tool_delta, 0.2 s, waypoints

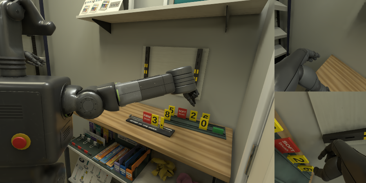R 380 310 882, 55 81 -20, 48 -11 87, 12, tips 15 27 124, 15 66 126, 6 44 74, -10 40 66, -21 39 59. L -633 119 990, 78 57 28, 34 -1 -94, 96, tips 15 12 123, 21 -106 124, 4 -106 125, -13 -107 122, -28 -104 102. Base. Camera 1308, 1 27 96, 100 -5 0

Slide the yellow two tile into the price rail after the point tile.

R509514533499500500501t500500500i500500500m500500499r500500500l500500499 L500500500500500500500 B500500500
